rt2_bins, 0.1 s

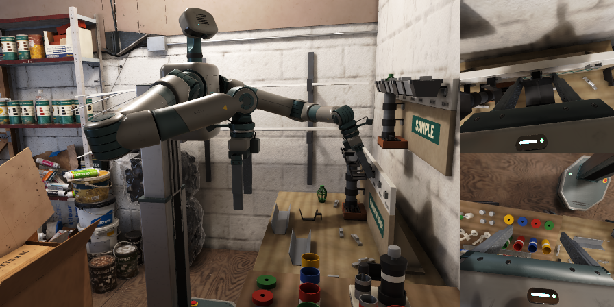R 338 -511 342, 0 0 -100, 0 100 0, 128. L 743 113 270, 41 0 -91, 0 -100 0, 79. Base. Camera 522 -1449 640, -22 96 -18, 98 22 -3

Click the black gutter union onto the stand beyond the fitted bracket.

0 128 128 128 128 128 128 0 128 129 124 127 126 128 118 128 128 128
